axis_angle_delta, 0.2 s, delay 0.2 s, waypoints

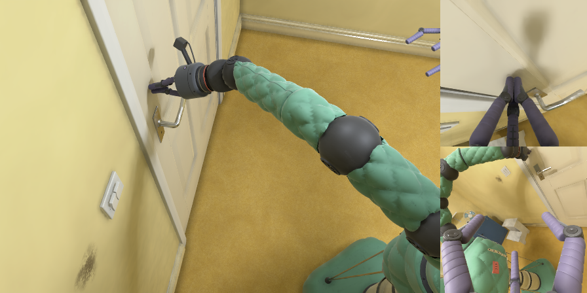R 486 -156 1204, 9 98 -19, 98 -12 -15, 102. L 791 462 1186, 61 64 -46, 63 -75 -19, 2. Camera 166 646 2089, 39 -23 -89, -54 -84 -2

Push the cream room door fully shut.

right position: -0.4 -0.2 0.1; rotation: 0.03 -1.00 -0.03 0.2
left position: -7.3 -5.0 -0.2; rotation: -0.71 0.70 -0.08 5.6; gripper: 6.6
